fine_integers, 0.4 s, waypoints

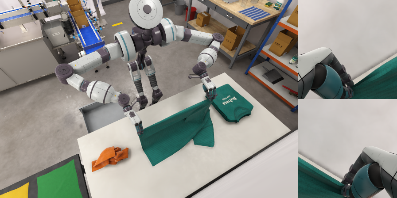R 697 -361 1040, 51 -1 -86, 86 0 51, 0, tips 21 45 153, 30 62 155, 5 61 154. L 693 249 1042, 50 1 -86, -87 0 -50, 0, tips 21 -44 153, 30 -63 155, 6 -63 155. Base. Camera 1179 -477 2094, -54 23 -81, 44 89 -5
69709,-36128,103997,19202,19159,5205,0,2129,4506,15308,2953,6233,15482,544,6080,15384,69273,24945,104165,-19283,19153,-5066,0,2065,-4364,15341,3025,-6304,15498,618,-6343,15476,0,0,0

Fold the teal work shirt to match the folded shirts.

69729,-36128,104051,19201,19165,5194,0,2628,8177,13692,2810,3711,14259,677,5066,14824,69285,24980,104178,-19290,19159,-5051,17,2554,-8191,13648,2817,-3798,14287,691,-5116,14809,-1,-5,1
